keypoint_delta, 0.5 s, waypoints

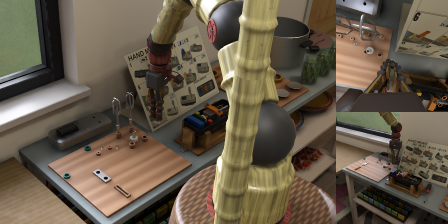R 6 928 1408, 1 100 0, 52 0 86, 9. Base. Camera 1038, 2 55 84, 100 -5 0

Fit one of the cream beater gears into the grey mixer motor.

R671416568502500506496499498 B500500500
